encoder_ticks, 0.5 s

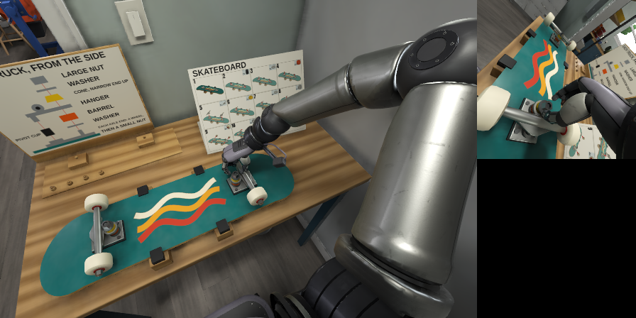R joints 147 36 2 112 13 -30 -101, 440 -173 133, 0 0 -100, 34 94 0, 15, tips 13 20 105, 13 59 106, 5 36 62, -8 33 55. Torso joints 791. Base. Head -25 52. Camera 119 -34 637, 56 -26 -79, -42 -91 0
3717,2458,2067,3326,2194,1705,893,15,13,20,105,13,59,106,5,36,62,-8,33,55,791,0,0,2048,1764,2639

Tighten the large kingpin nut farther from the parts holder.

3695,2465,2077,3317,2188,1706,882,13,13,23,105,13,55,106,5,36,62,-8,33,55,791,0,0,2048,1765,2638
